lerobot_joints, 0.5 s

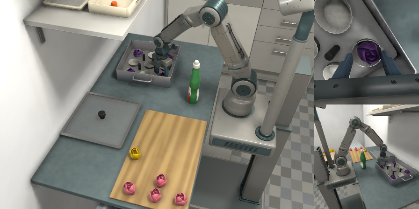R joints -1 24 -18 116 11 41 -83, 491 -108 1020, 1 0 -100, -86 51 -1, 56. Torso joints 598. Base. Camera 157 1192 2118, 19 -68 -70, -96 -26 0
{"j1.pos": -0.6, "j2.pos": 24.0, "j3.pos": -17.6, "j4.pos": 115.7, "j5.pos": 10.8, "j6.pos": 41.4, "j7.pos": -83.3, "grip.pos": 51, "t1.pos": 597.7, "forward.pos": 0.0, "left.pos": 0.0, "turn_left.pos": 0.0}

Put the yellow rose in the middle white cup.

{"j1.pos": -3.3, "j2.pos": 18.7, "j3.pos": -18.5, "j4.pos": 113.8, "j5.pos": 7.8, "j6.pos": 48.3, "j7.pos": -79.0, "grip.pos": 51, "t1.pos": 597.6, "forward.pos": 0.0, "left.pos": 0.0, "turn_left.pos": 0.0}
